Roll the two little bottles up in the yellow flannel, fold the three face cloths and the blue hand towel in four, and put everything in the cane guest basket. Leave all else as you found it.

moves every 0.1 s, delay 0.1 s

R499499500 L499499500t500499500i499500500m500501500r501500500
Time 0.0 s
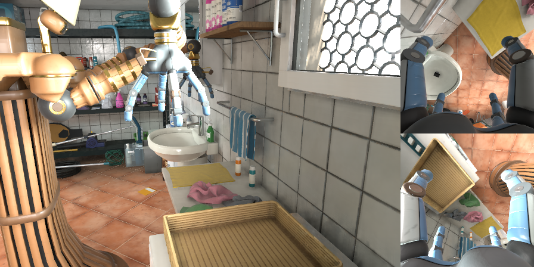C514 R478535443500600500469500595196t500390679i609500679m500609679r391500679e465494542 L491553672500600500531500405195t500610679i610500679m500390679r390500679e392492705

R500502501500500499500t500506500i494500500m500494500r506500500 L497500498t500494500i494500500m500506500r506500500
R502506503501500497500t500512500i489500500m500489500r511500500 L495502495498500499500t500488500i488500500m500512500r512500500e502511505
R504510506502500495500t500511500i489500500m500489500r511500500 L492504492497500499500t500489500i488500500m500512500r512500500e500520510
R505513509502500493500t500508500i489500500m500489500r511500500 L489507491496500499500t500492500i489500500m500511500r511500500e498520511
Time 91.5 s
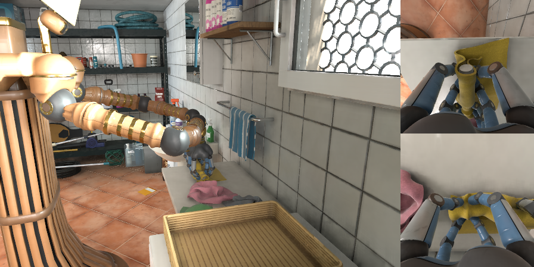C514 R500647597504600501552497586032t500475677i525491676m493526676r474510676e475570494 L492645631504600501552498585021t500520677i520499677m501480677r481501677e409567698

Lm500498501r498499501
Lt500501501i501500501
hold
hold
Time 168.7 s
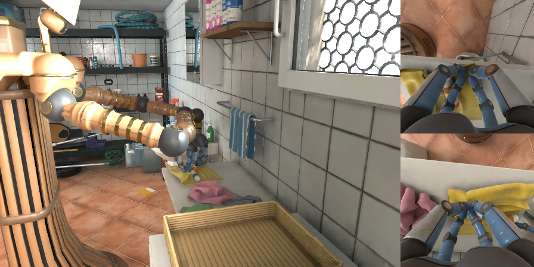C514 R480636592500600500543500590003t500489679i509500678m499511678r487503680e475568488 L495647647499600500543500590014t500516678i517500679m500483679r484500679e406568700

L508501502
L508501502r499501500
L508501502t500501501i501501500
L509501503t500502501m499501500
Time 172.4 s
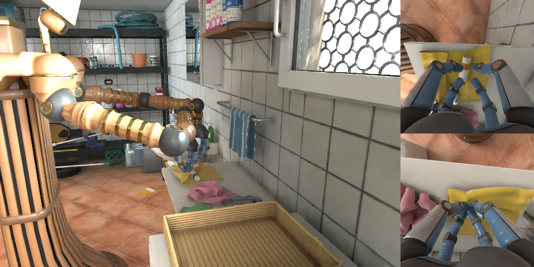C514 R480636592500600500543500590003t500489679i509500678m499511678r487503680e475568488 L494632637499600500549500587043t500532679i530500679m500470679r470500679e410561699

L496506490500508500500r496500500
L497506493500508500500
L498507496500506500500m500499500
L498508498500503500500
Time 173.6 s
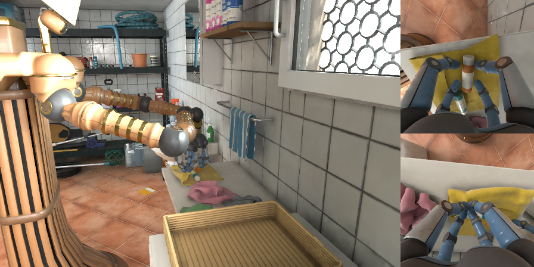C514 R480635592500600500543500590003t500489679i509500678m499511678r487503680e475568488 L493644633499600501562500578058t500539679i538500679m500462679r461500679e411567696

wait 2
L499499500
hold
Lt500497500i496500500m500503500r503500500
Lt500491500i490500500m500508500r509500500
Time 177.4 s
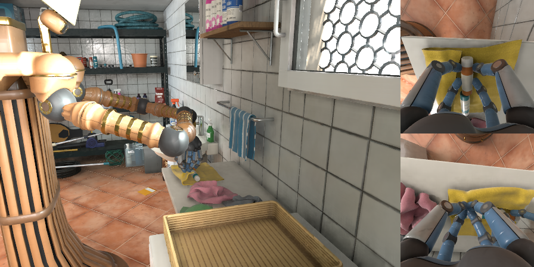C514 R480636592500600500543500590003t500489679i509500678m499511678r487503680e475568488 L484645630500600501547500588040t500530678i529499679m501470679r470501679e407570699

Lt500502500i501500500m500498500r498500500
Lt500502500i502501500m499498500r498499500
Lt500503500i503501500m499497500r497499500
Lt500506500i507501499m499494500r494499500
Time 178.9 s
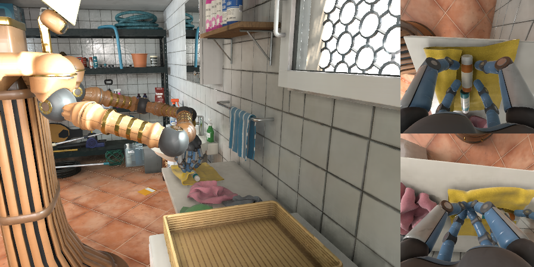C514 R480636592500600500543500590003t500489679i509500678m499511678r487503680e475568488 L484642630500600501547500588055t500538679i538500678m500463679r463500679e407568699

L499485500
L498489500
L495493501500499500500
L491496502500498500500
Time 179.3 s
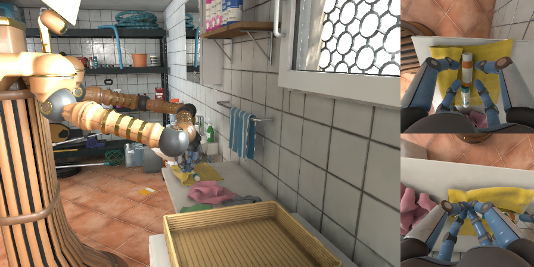C514 R480636592500600500543500590003t500489679i509500678m499511678r487503680e475568488 L483637630500600501547499588055t500538679i538500678m500463679r463500679e407566700

L485498503500498500500
L480499504500498500500
L479499505500498500500
L480499505500498501500
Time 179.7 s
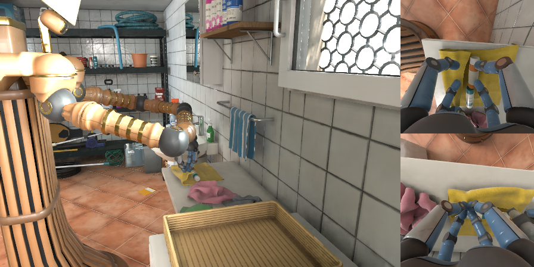C514 R480636593500600500543500590003t500489679i509500678m499511678r487503680e475568488 L476636632500600501544499590055t500538679i538500678m500463679r463500679e402567705

L484499503
L489499502
L494499501
hold
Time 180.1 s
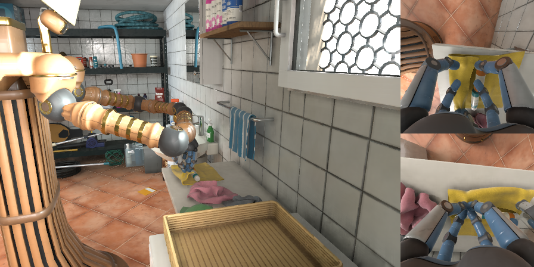C514 R480636593500600500543500590003t500489679i509500678m499511678r487503680e475568488 L471636633500600501543500590055t500538679i538500678m500463679r463500679e399568707

hold
hold
L499501499t500496500i496500500m500505500r505500500
R499500500 L498502498
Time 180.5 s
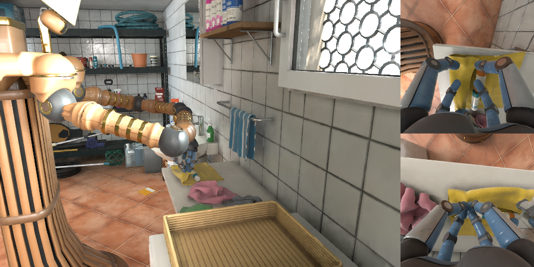C514 R480636593500600500543500590003t500489679i509500678m499511678r487503680e475568488 L471636633499600501543500590055t500537679i538500678m500463679r463500679e399568707

R499501500 L497503496t500496500m500505500e502499499
R499502501 L497505496t500496500i496500500m500505500r505500500
R500502501 L497506496t500496500i496500500
R500502501 L497506497i496500500
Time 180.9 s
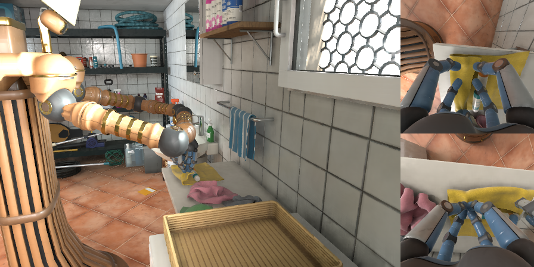C514 R480637593500600500543500590003t500489679i509500678m499511678r487503680e475569489 L470639631499600501543500590042t500531679i532500679m500470679r469500679e399569706

R499502501 L498507497t500498499i497500499m500504498r504500498
R499502501 L498508498t500495498i493500497m500509497r508500497
R499502501 L498508499t500499500i499500500m500501500r501500500
R499502502 L498507499t500498500i497500499m500503499r503500499
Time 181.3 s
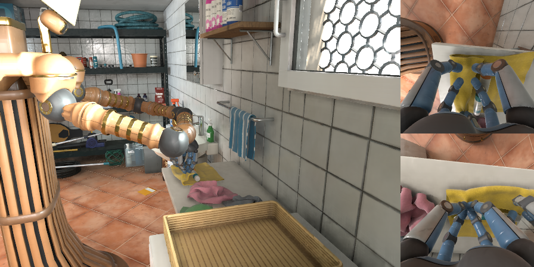C514 R480638594500600500543500590003t500489679i509500678m499511678r487503680e475570489 L470643631499600501543500590032t500527677i527500677m500476677r475500677e398571706

R499502502 L499506499t500502502i502500502m500495502r496500502
L499505500
R499501500 L499504500t500502501
L499502499
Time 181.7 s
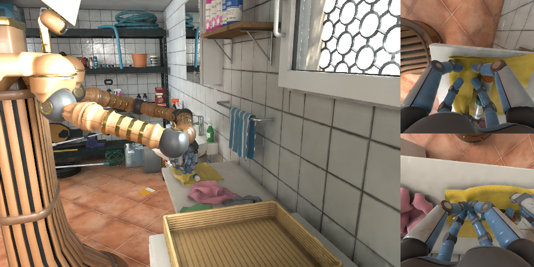C514 R480639594500600500543500590003t500489679i509500678m499511678r487503680e475570490 L469645631499600501543500590037t500529679i529500679m500472679r472500679e398572706

L499501499
hold
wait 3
L499500500
L499501500
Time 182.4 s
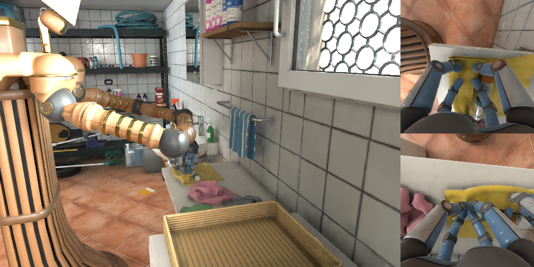C514 R480639594500600500543500590003t500489679i509500678m499511678r487503680e475570490 L469646631499600501543500590038t500529679i529500679m500471679r472500679e398573706

L499502500
L499502499
L499502499i501500500
Lr499499500
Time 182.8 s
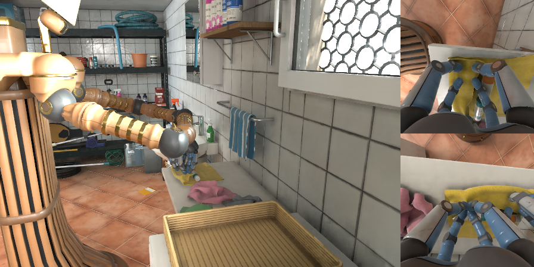C514 R480639594500600500543500590003t500489679i509500678m499511678r487503680e475570490 L469646631499600501543500590038t500529679i529500679m500471679r472501679e398573706

hold
hold
Lr498499501
hold
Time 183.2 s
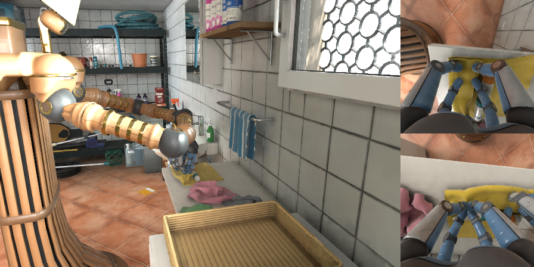C514 R480639594500600500543500590003t500489679i509500678m499511678r487503680e475570490 L469646631499600501543500590038t500529679i529500678m500471679r472500678e398573706

hold
Lt500495500i496500500m500504500r504500500
hold
Lt500495500i496500500m500505500r505500500
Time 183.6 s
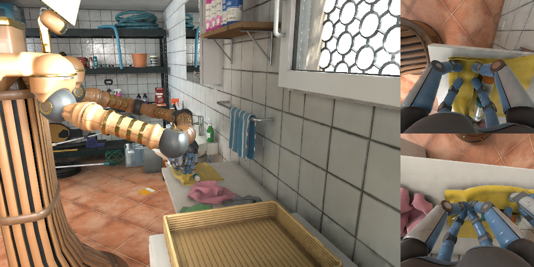C514 R480639594500600500543500590003t500489679i509500678m499511678r487503680e475570490 L469646631499600501543500590032t500525679i527500679m500474679r474500679e398573706

Lt500495500i496500500m500505500r505500500
Lt500495500i496500500m500505500r505500500
Lt500495500i495500500m500505500r505500500
Lt500494500i495500500m500505500r506500500
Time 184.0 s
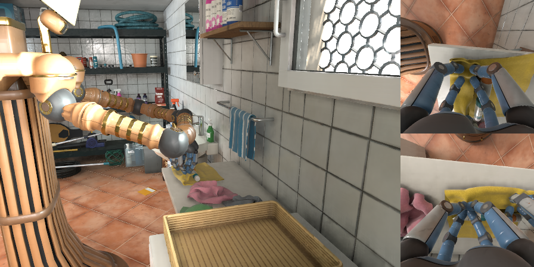C514 R480639594500600500543500590003t500489679i509500678m499511678r487503680e475570490 L469646631499600501543500590023t500521679i523500679m500478679r478500679e398573705

Lt500494500i495500500m500505500r506500500
Lt500494499i494500499m500506499r507500499
Lt500493499i494500499m500507499r508500499
Lt500498499i493500499m500507499r503500498
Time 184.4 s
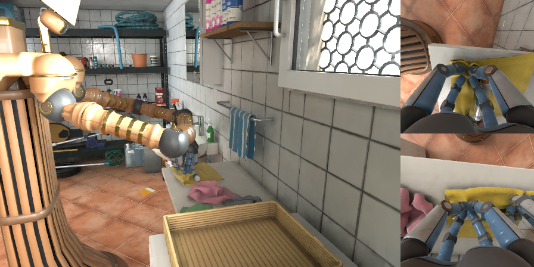C514 R480639594500600500543500590003t500489679i509500678m499511678r487503680e475570490 L470646631499600501543500590014t500515680i520500680m501482680r481500681e398573706

Lt500497498i496500498m499504498r506500497
Lt500489494i485500492m499516491r517500491
Lt500482490i475500485m500526484r527500485
L499502500t500479487i470500480m500531479r532500479
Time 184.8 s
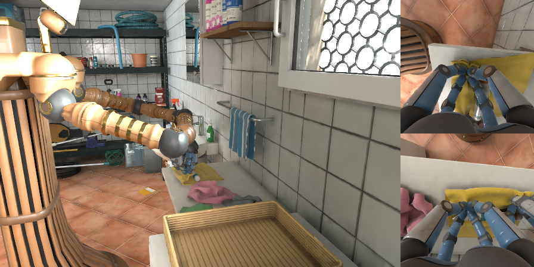C514 R480639594500600500543500590003t500489679i509500678m499511678r487503680e475570490 L469646631499600501543500590007t500512678i515501678m500485679r484499679e398573705

hold
Li474499482
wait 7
L499500500
L499499500
L498497500
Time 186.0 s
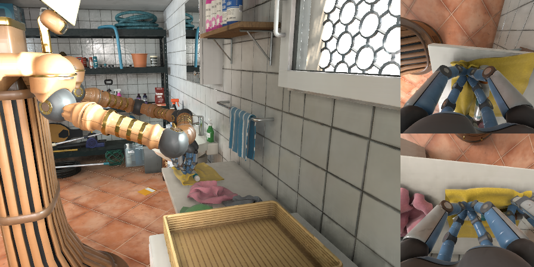C514 R480639594500600500543500590003t500489679i509500678m499511678r487503680e475570490 L470646631499600500543500590006t500511678i513501677m500486679r485499679e398573706

L498495500
R499499500 L499493499
L499492499
L499492499
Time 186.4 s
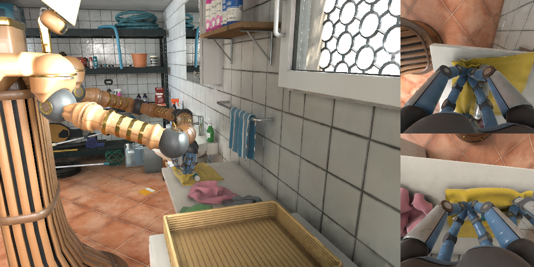C514 R480639595500600500543500590003t500489679i509500678m499511678r487503680e475570490 L469644631499600501543500590006t500511678i512502677m500486679r485499679e398572706

L500492500
L500493500
L499494500
L499495500
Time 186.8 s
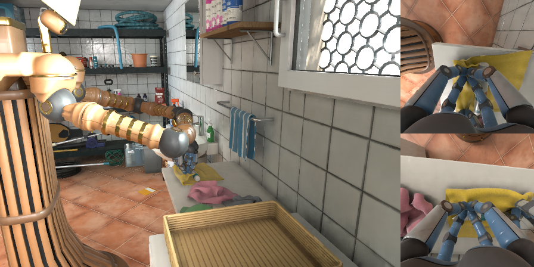C514 R480639595500600500543500590003t500489679i509500678m499511678r487503680e475570490 L469641631499600500543500590006t500511678i512502677m500486679r485499679e398571706

hold
L499498499
hold
hold
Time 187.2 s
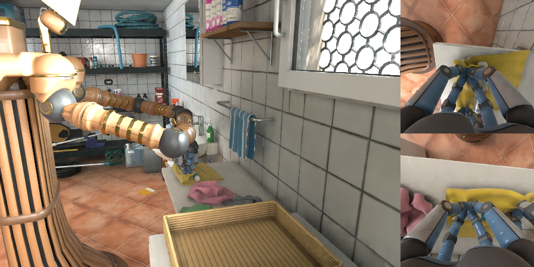C514 R480639595500600500543500590003t500489679i509500678m499511678r487503680e475570490 L469640631499600501543500590006t500511678i512502677m500486679r485499679e399570706

hold
hold
hold
hold
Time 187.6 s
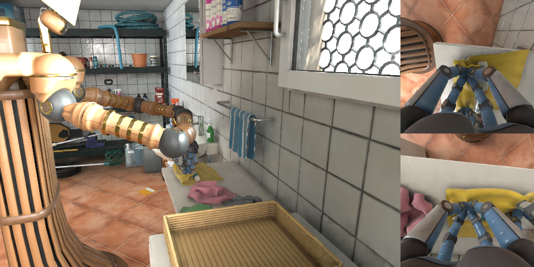C514 R480639595500600500543500590003t500489679i509500678m499511678r487503680e475570490 L469640631499600501543500590006t500511678i512502677m500486679r485499679e399570706

Lt500483489i478498485m500525483r528501482
Lt500487492i484498490m500519488r522501487
Lt500490495i489498494m500515492r517501491
Lt500492496i492498495m500512493r514501493
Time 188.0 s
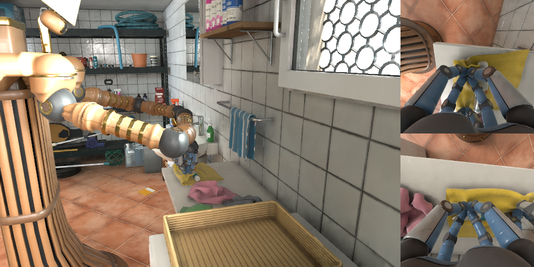C514 R480639595500600500543500590003t500489679i509500678m499511678r487503680e475570490 L469640631499600501543500590006t500512678i513502677m500486679r484499679e399570706

Lt500494497i494498496m500510495r512501494
Lt500495497i495499497m500508496r510501495
Lt500495498i496499498m500507496r509501496
Lt500496498i497499499r508501496
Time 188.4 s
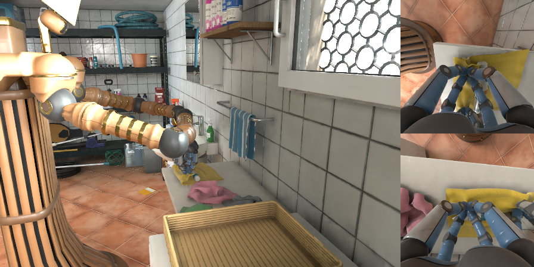C514 R480639595500600500543500590003t500489679i509500678m499511678r487503680e475570490 L469640631499600501543500590008t500512679i513502677m500485679r484499680e399570706

Li498498499m500506497
Lr508501496
Lt500497498i498499499m500505498r507501497
L498496499i498499499
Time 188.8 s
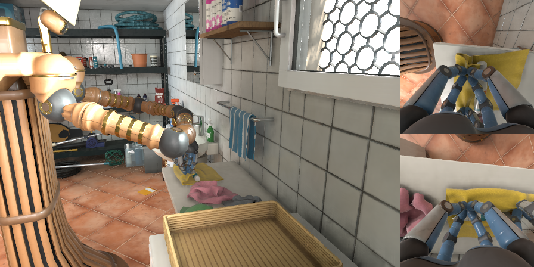C514 R480639595500600500543500590003t500489679i509500678m499511678r487503680e475570490 L469640631499600501543500590009t500512679i514501678m500484680r484499680e399570706

L497493499
L497491499
L497491499
Li499499499
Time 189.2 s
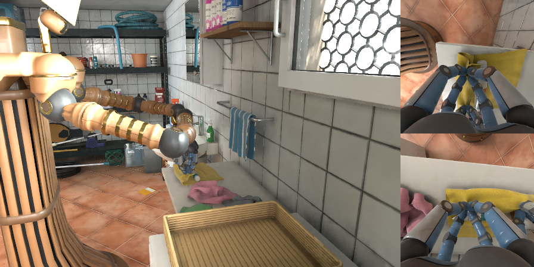C514 R480639595500600500543500590003t500489679i509500678m499511678r487503680e475570490 L468637630499600501543500590009t500513679i514501678m500484680r484499680e398569707

L499498499
Lr506501497
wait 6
R501497500 L501498500t500495498i496499499m500506497r508501496
R502494500 L503496501t500491495i490499495m500513493r515501492
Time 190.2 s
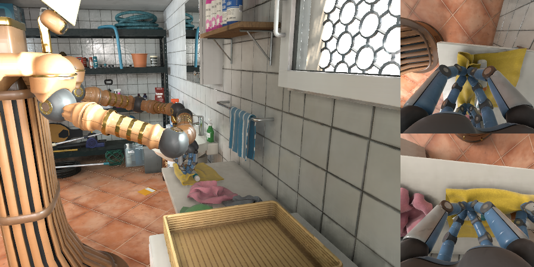C514 R480639595500600500543500590003t500490679i509500678m499511678r487503680e475570490 L468636630499600501543500590009t500513679i515501678m500485680r484499680e399569707

R504492501 L505495502t500486492i483499490m500520488r522501487
R506490502 L507494502t500484490i480499487m500523485r525501484
R508489503e503491505 L509493502
R509490503 L510493503i483498489
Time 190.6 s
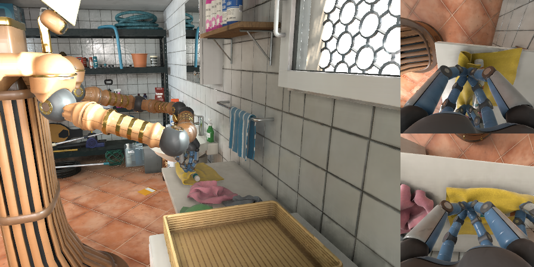C514 R483635595500600500543500590003t500490679i509500678m499511678r487503680e476567491 L471634631499600500543500590006t500512679i511502676m499486679r485499680e400567706

R509492503 L511495503r525501485
R510495503 L511497503500500499500
R511497504501500499500 L511497504
R511498504501500498500 L511498504501500498500e505495498
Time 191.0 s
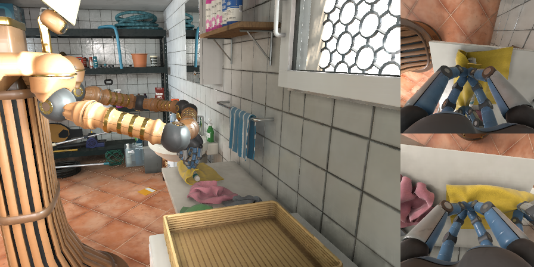C514 R488633597500600500543500590003t500490679i509500678m499511678r487503680e476565493 L477633633500600500543500590006t500512679i511502676m499486679r485499680e402566705

R511498504501500498500 L512498504501500497500
R512498504501500498500 L512498504
R513498504501500497500 L512498504501500498500
R512499504e502494507 L512499504501500498500
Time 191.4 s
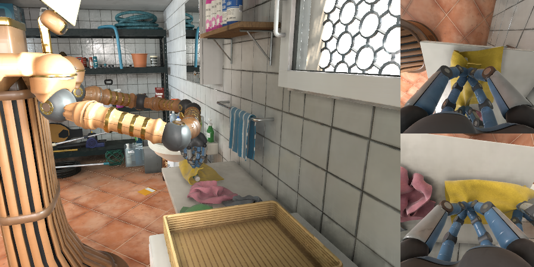C514 R493632599502600502543498590003t500490679i509500678m499511678r487503680e477565494 L482632635502600501543498590006t500512679i511502676m499486679r485499680e403564704

R512499504501500498500 L512499504501500498500
R512500504501500497500 L511500505501500497500
R510502504 L511502504
R510503504501500498500 L511503504501500498500
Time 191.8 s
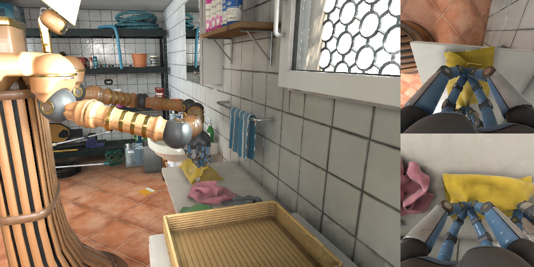C514 R499632601506600502542495590003t500490679i509500678m499511678r487503680e477563497 L488633637505600503543495590006t500512679i511502676m499486679r485499680e405564703

R510505504501500497500 L511505503501500497500
R511506503501500497500 L510507503501500497500
R510507503501500497500 L509507503501500497500
R509508503 L509508503
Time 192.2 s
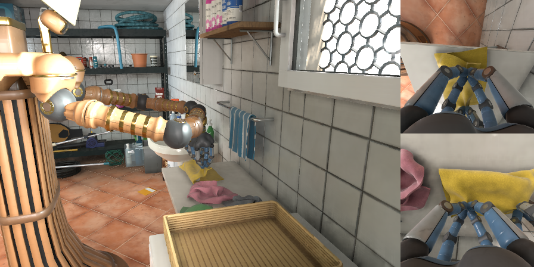C514 R504635603508600503542493590003t500490679i509500678m499511678r487503680e477564498 L493635639508600504543493590006t500512679i511502676m499486679r485499680e406565702

R509508503501500498500 L509508503501500498500
R509508503501500497500 L509508503501500497500
R508508503501500497500 L508508503e502502497
R507509502501500498500 L507509503500500498500e502503497
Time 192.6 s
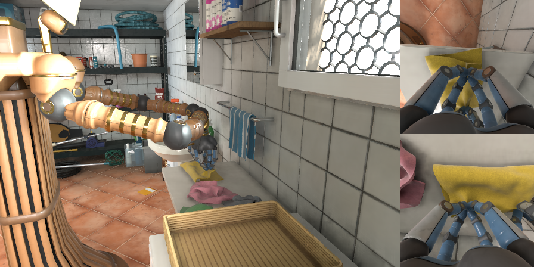C514 R509639605512599504542491590003t500490679i509500678m499511678r487503680e477566500 L498639641511599505543491590006t500512679i511502676m499486679r484499680e407566700

R506508502501500498500 L506508502501500498500e503503496
R505507502 L505507501501500498500
R504504501 L504504501
R502503500501500499500 L502503501
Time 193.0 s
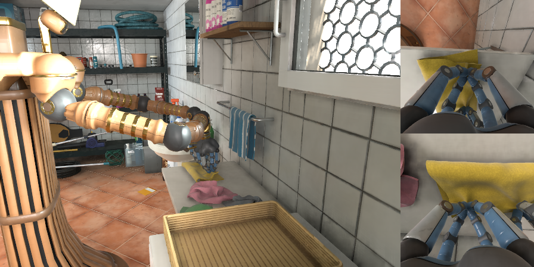C514 R512643606514599505542490590003t500490679i509500678m499511678r487503680e476568501 L501643642513599506542489590006t500512679i511502676m499486678r484499680e407567699

R500501500 L500501500500500499500
hold
hold
hold
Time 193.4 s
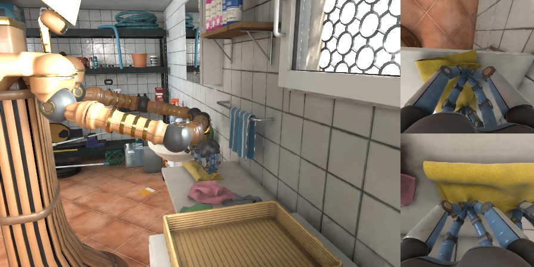C514 R512644606514599506542489590003t500490679i509500678m499511678r487503680e476568501 L501644642514599505542489590006t500512679i511502676m499486678r484499680e407568700

hold
hold
hold
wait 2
L500499500
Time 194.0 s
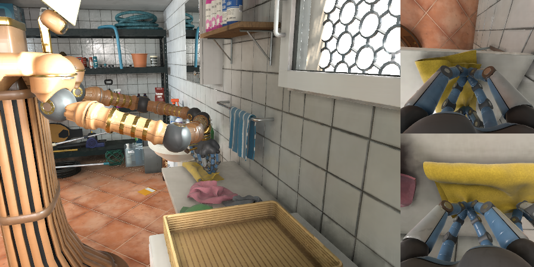C514 R512644606514599506542489590003t500490679i509500678m499511678r487503680e476568501 L501644642514599505542489590006t500512679i511502676m499486678r484499680e407568700

R500500500 L501500500
R500501500 L501501500
R500501500 L501501500
R500502500 L502501501
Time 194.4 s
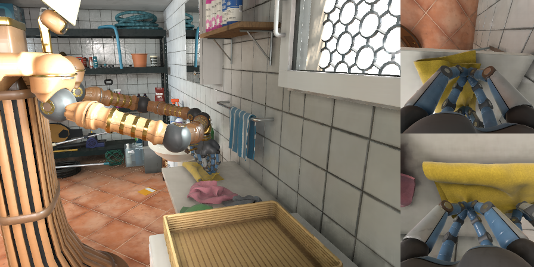C514 R513644606514599506542489590003t500490679i509500678m499511678r487503680e476568501 L502644642514599505542489590006t500512679i511502676m499486678r484499680e407568699

R500502500 L502502501
R500502499 L502502500
R500501499e501498503 L501501500
L501501500
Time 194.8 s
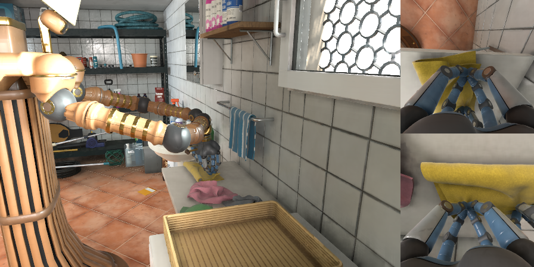C514 R513645606514599506542489590003t500490679i509500678m499511678r487503680e476568501 L503645643514599505542489590006t500512679i511502676m499486678r484499680e408568698

R499500500
L500500500
hold
hold
